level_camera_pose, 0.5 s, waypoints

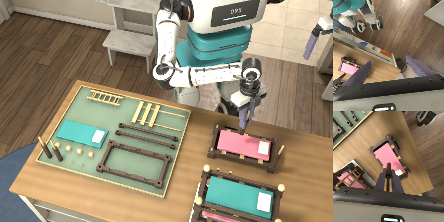R 302 1036 726, 9 99 -14, 85 0 53, 19. L 614 901 976, 0 100 0, 95 0 31, 128. Base. Camera 1235, 0 80 60, 100 0 0
R576759432509599486585500553019 L654725494500600500595500531128 B500500500

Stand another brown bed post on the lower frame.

R610765435513598488569500573008
